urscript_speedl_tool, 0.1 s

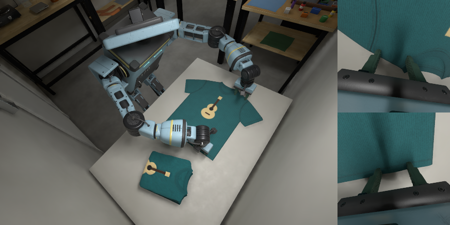R 57 891 269, 0 100 0, 77 0 -64, 60. L 347 890 607, 1 100 1, -77 0 64, 59. Base. Camera 1726, -12 86 50, 99 13 0

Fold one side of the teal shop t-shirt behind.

speedl(in_tool([0.000, 0.000, 0.008, 0.00, 0.00, 0.00]), a=5) # right
rq_move(116) # right
speedl(in_tool([-0.001, 0.001, 0.005, 0.00, 0.00, 0.00]), a=5) # left
rq_move(118) # left
set_base([0.000, 0.000, 0.00])
